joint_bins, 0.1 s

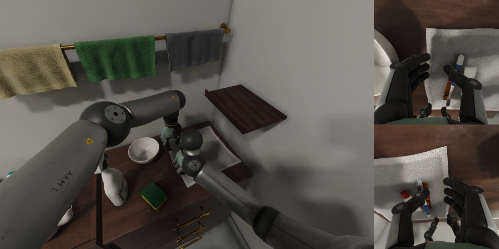R joints 25 10 -45 107 48 -114 -105, 522 -62 51, 21 5 -98, -26 97 0, 29, tips 0 -24 145, 23 22 147, 0 23 147, -23 22 147. L joints 93 -14 -134 38 -61 33 -104, 667 -11 48, 4 2 -100, 26 -96 -1, 28, tips 0 24 144, 23 -22 146, 0 -22 146, -23 -22 147. Torso joints 725. Base. Head -8 42. Camera 139 -13 658, 73 -10 -67, -14 -99 0

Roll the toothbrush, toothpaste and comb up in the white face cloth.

129 125 129 124 127 127 127 58 128 128 128 128 128 128 128 128 128 128 128 128 128 128 128 128 128 128 128 58 128 128 128 128 128 128 128 128 128 128 128 128 128 128 128 128 128 128
